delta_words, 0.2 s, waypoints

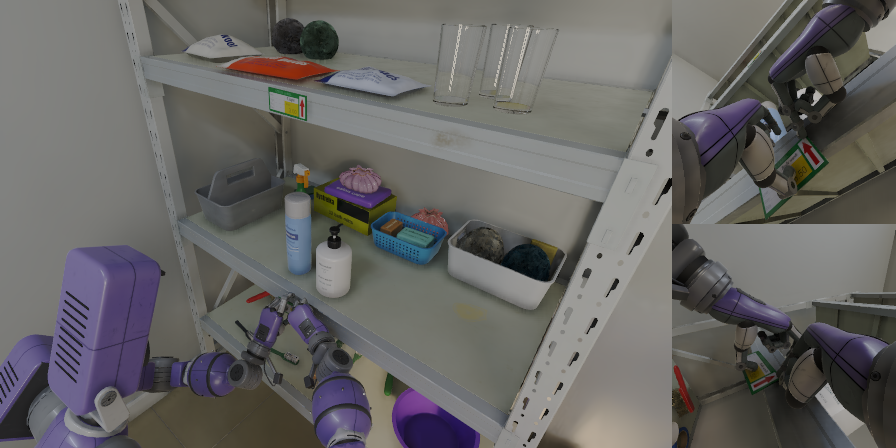R -72 736 754, -1 41 91, -71 -64 29, 0, tips 21 44 80, 17 48 125, 6 44 75, -10 40 66. L -101 741 786, 52 0 85, -1 100 1, 36, tips 14 -12 112, 15 -82 114, 6 -43 74, -10 -40 66. Camera 1661, 1 51 86, 100 -3 0

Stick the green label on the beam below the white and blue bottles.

R right 1 tipaway 0t500500500i500500500m500500500r500500500 L away 1 tipaway 0 open 2t501502501i500500500m500500500r500500500
